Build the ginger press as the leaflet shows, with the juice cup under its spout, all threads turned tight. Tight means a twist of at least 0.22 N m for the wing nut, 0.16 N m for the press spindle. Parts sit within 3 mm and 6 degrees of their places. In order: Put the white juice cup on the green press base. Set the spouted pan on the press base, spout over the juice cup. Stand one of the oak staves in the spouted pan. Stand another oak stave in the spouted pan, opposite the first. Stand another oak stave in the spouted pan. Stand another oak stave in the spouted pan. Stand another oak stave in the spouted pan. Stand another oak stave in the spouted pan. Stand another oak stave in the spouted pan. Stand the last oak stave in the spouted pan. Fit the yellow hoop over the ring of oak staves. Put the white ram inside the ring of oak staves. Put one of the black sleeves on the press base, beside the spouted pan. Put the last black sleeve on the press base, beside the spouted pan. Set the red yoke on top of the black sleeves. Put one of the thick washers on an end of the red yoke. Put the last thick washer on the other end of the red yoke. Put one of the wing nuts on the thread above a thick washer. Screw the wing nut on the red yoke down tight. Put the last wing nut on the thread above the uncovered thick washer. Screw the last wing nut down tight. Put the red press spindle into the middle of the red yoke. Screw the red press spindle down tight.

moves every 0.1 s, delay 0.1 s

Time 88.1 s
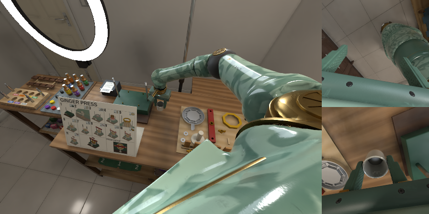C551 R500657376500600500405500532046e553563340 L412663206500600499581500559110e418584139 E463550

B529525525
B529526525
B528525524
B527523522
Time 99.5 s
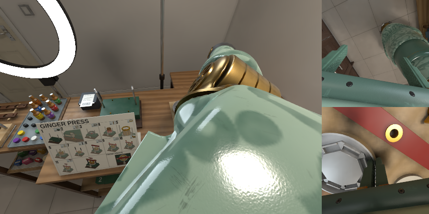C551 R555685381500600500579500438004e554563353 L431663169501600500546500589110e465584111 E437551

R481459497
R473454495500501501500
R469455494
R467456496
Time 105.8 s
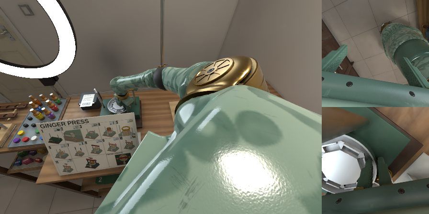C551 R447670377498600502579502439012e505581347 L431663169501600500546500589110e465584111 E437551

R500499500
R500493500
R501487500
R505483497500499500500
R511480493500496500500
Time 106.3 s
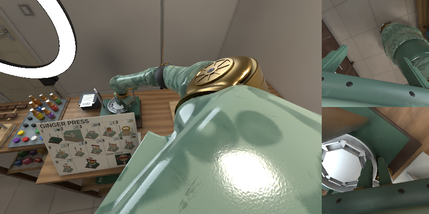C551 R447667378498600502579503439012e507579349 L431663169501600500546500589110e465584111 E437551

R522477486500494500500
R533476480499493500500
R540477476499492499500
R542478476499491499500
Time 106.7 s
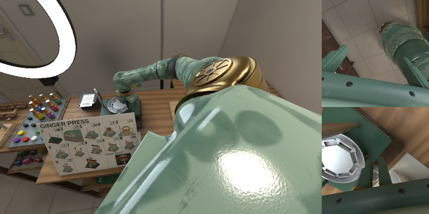C551 R456657372498600502584503445012e522573355 L431663169501600500546500589110e465584111 E437551

R543481476499491499500
R545484477499491499529
R547488478499490499500
R549492479499489499500
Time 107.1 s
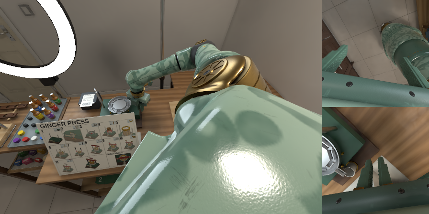C551 R475649362498600502590503457014e541562357 L431663169501600500546500589110e465584111 E437551

R549496481499489499500
R550500482499488499500
R550505483499488499500
R549510483499488499500
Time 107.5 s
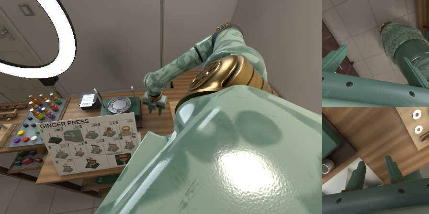C551 R496646353498600502596502473041e555549355 L431663169501600500546500589110e465584111 E437551

R548514484499488499500
R547516484500488499500
R547517483500489499500
R545518483499489499500
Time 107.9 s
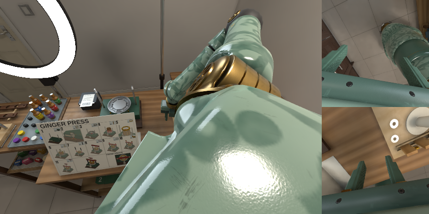C551 R517652346499600501600501491041e562540353 L431663169501600500546500589110e465584111 E437551

R541517483499489499500
R535516484500490500500
R523513489500493500500
R512509494500495499500
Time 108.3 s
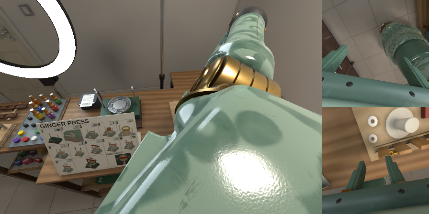C551 R535660338500600500600500508041e563539352 L431663169501600500546500589110e465584111 E437551

R504507498
R501507500500499500500
hold
R500501500
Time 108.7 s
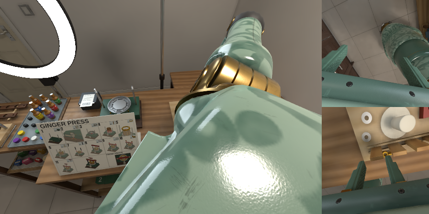C551 R538664337500600500599500512041e562542353 L431663169501600500546500589110e465584111 E437551

hold
hold
R501506500
R502512500
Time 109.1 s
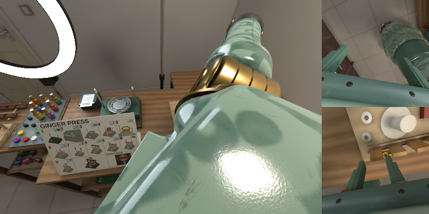C551 R538664337500600500599500512041e562543353 L431663169501600500546500589110e465584111 E437551

R502516500500501499500
R501517500
R500514500
R500509500
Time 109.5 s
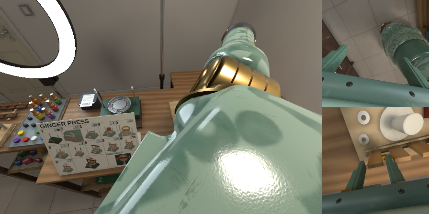C551 R539672337501600500599499511041e561549353 L431663169501600500546500589110e465584111 E437551

hold
hold
R500500500500500500460
hold
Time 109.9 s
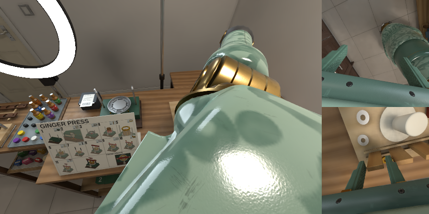C551 R539673337501600500599499512041e560551353 L431663169501600500546500589110e465584111 E437551

hold
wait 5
R501500500
hold
hold
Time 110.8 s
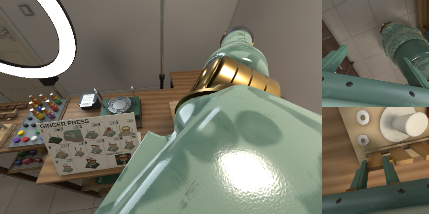C551 R539673337501600500599499512029e560551353 L431663169501600500546500589110e465584111 E437551

hold
R500492500
R498485501500499500500
R487481505500494500500
R475479510500489500500
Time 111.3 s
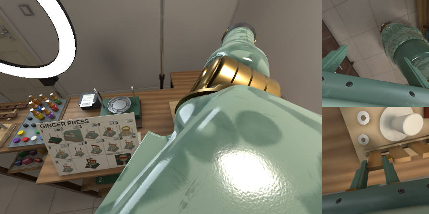C551 R539670337501600500599499512029e561548353 L431663169501600500546500589110e465584111 E437551

R465476515500486500500
R458475517500485500500
R456476518500484500500
R456476518500484500500
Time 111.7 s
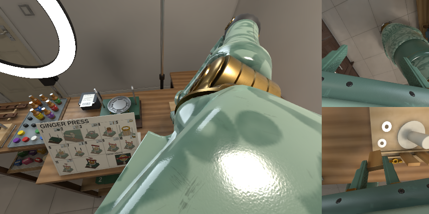C551 R525660343501600501595499531029e561543353 L431663169501600499546500589110e465584111 E437551

R456476518499485500500
R457476518500485500500
R457476518500485500500
R456477518500485500500
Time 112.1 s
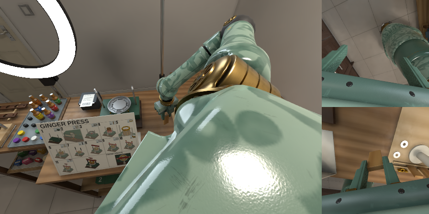C551 R505649351501600500585499553029e558545355 L431663169501600500546500589110e465584111 E437551

R455477518500485501500
R456476519500485501500e478514506
R456476519500484500500e475514506
R456476519500484500500e470514506
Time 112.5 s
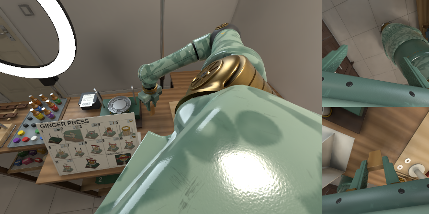C551 R486639359500600500570500571029e551551357 L431663169501600500546500589110e465584111 E437551

R456477518500485500500
R456476518501485500500
R457476518501485500500
R457476518501485500500
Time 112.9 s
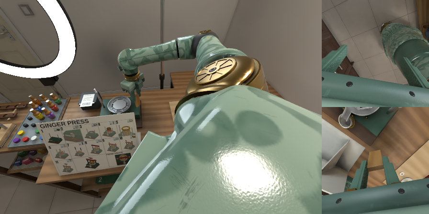C551 R466628368500600500551500586029e537557359 L431663169501600500546500589110e465584111 E437551

R456476518501485501500
R456476519500485501500
R456476519500484500500
R456476519501484500500
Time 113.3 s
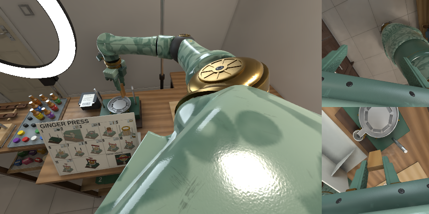C551 R447617376500600499529501596029e518560359 L431663169501600499546500589110e465584111 E437551

R456477518502483501500
R458478518502483501500
R466482515501485501500
R474488511501487500500
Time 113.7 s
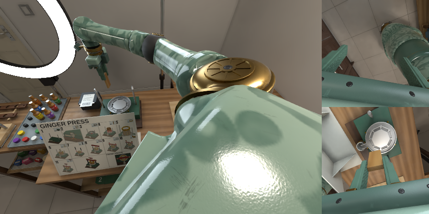C551 R428607384500600499503501600029e493556353 L431663169501600499546500589110e465584111 E437551

R486495507502491500500
R495499503502495500500
R500501502
hold
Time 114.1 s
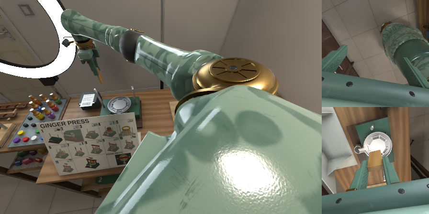C551 R421604387500600500488500599029e481551347 L431663169501600500546500589110e466584111 E437551

hold
hold
R500500500
R500504500 L501503500e496501499
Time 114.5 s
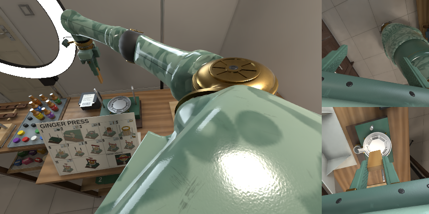C551 R421604387500600500488500599029e481551346 L431663169501600500546500589110e466584111 E437551

R500509500e499512500 L501509500e492503498
R500515500e500521500 L500515500e490508497
R500521500e500526501 L500520500e490513498
R500526500e499528500 L500525499e491517499
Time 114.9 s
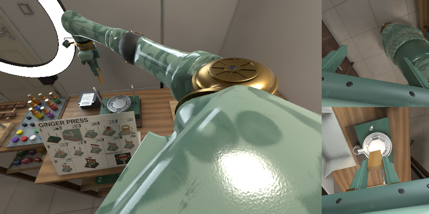C551 R421605387500600500489500599029e481553346 L432664169501600499546500589110e463583110 E437551

R500523500e500527501 L501523499e493516499
R500519500e501525502 L500519500500500500500e493515499
R501519500e501524502 L500519500e493515499
R500519500499500500500e501523502 L500518500e494515499
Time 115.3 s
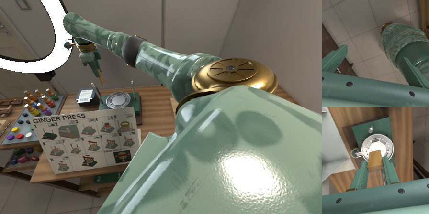C551 R422606387500600501489499599029e482556346 L433665168501600499546500589110e461581109 E437551

R500521500e501525503 L501520500e495517499
R500521500e502527504 L501521500e494517499
R501521500e502528504 L500521500e493517500
R501520500e502526503 L500520500e494517500
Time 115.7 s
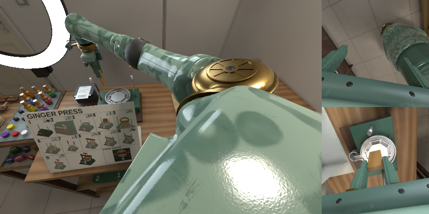C551 R424607386500600500489500599029e484558347 L435665168501600499546500589110e460579108 E437551

R500520499e501525503 L500520500e494516500
R500519499e501525503 L500520499e493515500
R500519500e502525504 L500519499e493515500
R500519500e502525505 L501519500e492515500
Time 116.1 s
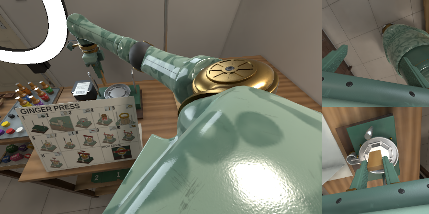C551 R426607385500600500489500599029e487560347 L436665167501600499546500589110e459577107 E437551

R501515500e502524505 L500516500e490513499
R501509500e502519504 L500510500e490508499
L500504500e493502499
Le497499500
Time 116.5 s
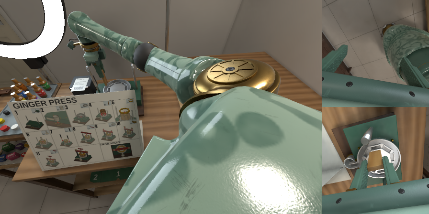C551 R428604384500600500489500599029e490561348 L439663165501600499546500589110e458573105 E437551

hold
hold
hold
hold
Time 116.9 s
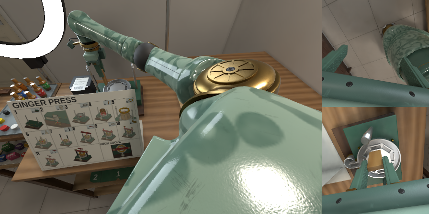C551 R428604384500600500489500599029e490561348 L439663165501600500546500589110e457573105 E437551

R500502500
R500504500
R500505500501500500500
R500505500
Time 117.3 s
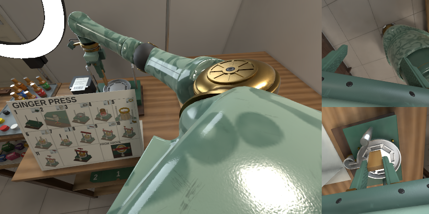C551 R428605384500600500489500599029e490561348 L439663165501600500546500589110e457573105 E437551

R501505500
R501505500
R500505500
R500505500
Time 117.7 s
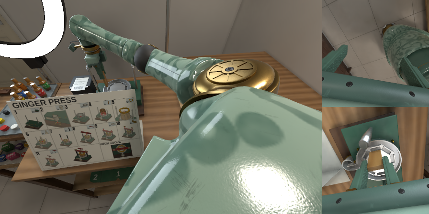C551 R428607384500600500489500599029e490563348 L439663165501600499546500589110e457573105 E437551

R500505500
R500505500
R500505500
R501505500
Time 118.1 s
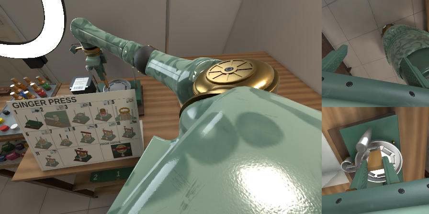C551 R428610384500600500489500599029e490563347 L439663165501600499546500589110e457573105 E437551

R501506500
R500505500
R500505499
R500505499
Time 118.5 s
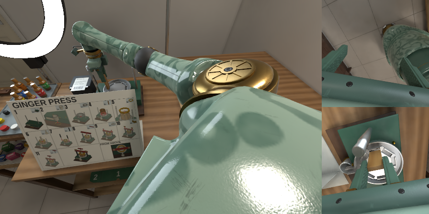C551 R428612384500600500489500599029e490564347 L439663165501600499546500589110e457573105 E437551

R500505500
R500505500
R501505500
R501505500
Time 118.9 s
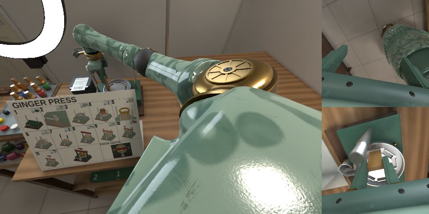C551 R428615384500600500489500599029e490565347 L439663165501600499546500589110e457573105 E437551

R500504500
R500504500
hold
hold
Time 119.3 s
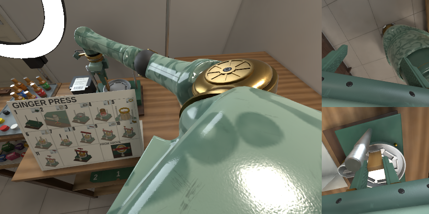C551 R428616384500600500489500599029e490566346 L439663165501600500546500589110e457573105 E437551

hold
R500500500
hold
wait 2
R500500500500500500510
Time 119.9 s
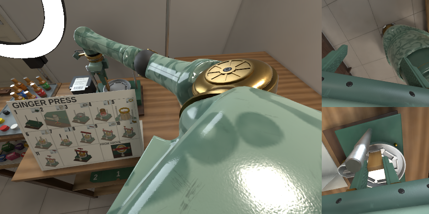C551 R428616384500600500489500599029e490566346 L439663165501600500546500589110e457573105 E437551

hold
hold
hold
R501497500
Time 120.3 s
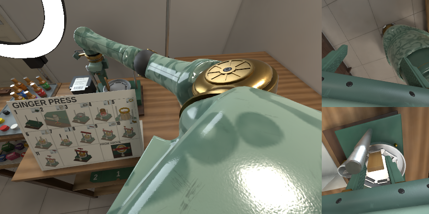C551 R428617384500600500489500599039e490566346 L439663165501600499546500589110e457573105 E437551

R501491500
R502485500
R506482498500503501500
R514483495500507501500
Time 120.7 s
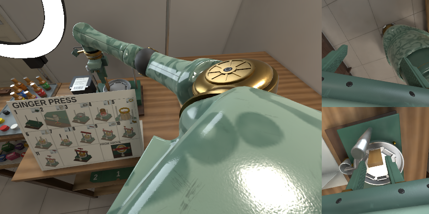C551 R429612384500600501489499599039e491565347 L439663165501600499546500589110e457573105 E437551

R529487490500511500500
R543490486500513500500
R551492485499514500500
R554494485499513500500
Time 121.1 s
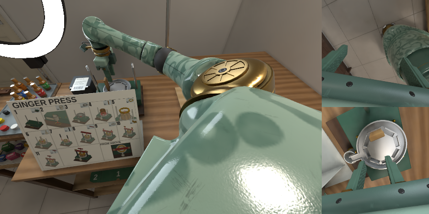C551 R443606379499600502506498600039e506567353 L439663165501600500546500589110e457573105 E437551

R555497486499513499500
R555499487498514499500
R555500489498514500500
R556502491498514500500
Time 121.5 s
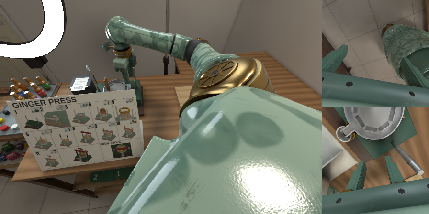C551 R466605373499600502526499597039e533562358 L439663165501600500546500589110e457573105 E437551

R556504492499515500500
R556506494499515500500
R555507495499514500500 L500500500
R555508496499514500500
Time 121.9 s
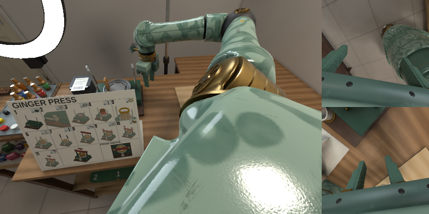C551 R490608370499600501547499588039e558541355 L439663165501600500546500589110e457573105 E437551

R555509497499515500500
R555510497500514500500
R555510497500514500500e518470477
R555509496499514500500e517478478
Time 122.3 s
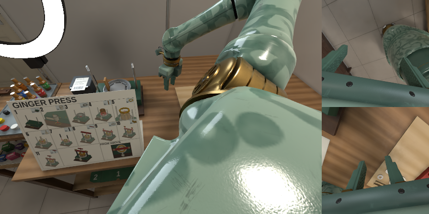C551 R514612368499600501565500576039e568517345 L439663165501600500546500589110e457573105 E437551

R555509495499513500500e516481478
R555509494500513500500e514484479
R554508492500514499500e513487480
R549506492500513499500
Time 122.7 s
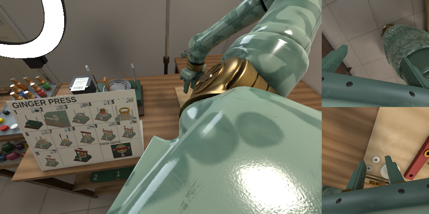C551 R538616366499600501579500561039e575508335 L439663165501600500546500589110e457573105 E437551

R537505494500512500500
R525504496500510500500
R512504497499506499500
R504503499
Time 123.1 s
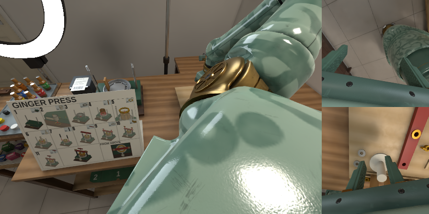C551 R553618363499600501588500547039e579505329 L439663165501600500546500589110e457573105 E437551

R501501500500501500500
hold
hold
hold
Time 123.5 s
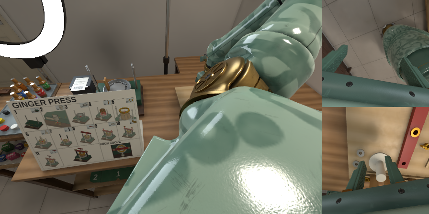C551 R553619363499600501589500546039e579505329 L439663165501600499546500589110e457573105 E437551

B501501498
B506506490
B513513476
B521521461
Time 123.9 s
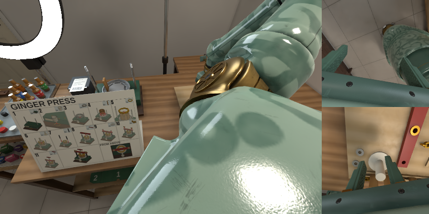C551 R553619363499600500589501546039e578505330 L438663165500600499546500589110e458573105 E437551

B528527449
B533531442
R499500500 B535533439
B534533440
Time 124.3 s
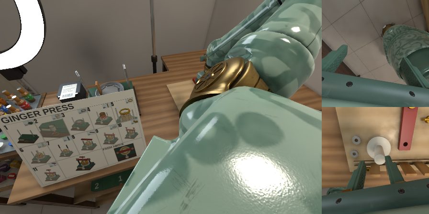C551 R553619363499600501589500546039e579505332 L439663166501600500546500589110e462573105 E437551

B531530444
B526524453
B519518466
B510510481
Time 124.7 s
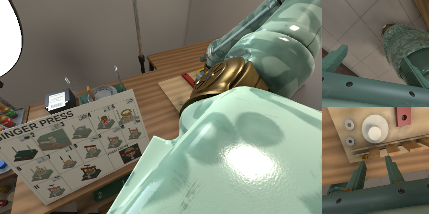C551 R553619363499600501589500546039e580505331 L439663166501600500546500589110e460573105 E437551

hold
hold
hold
hold
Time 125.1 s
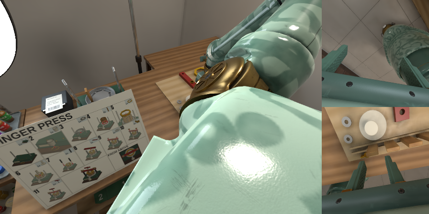C551 R553619363499600501589501546039e579505329 L438663165501600499546500589110e456573105 E437551

hold
hold
hold
hold
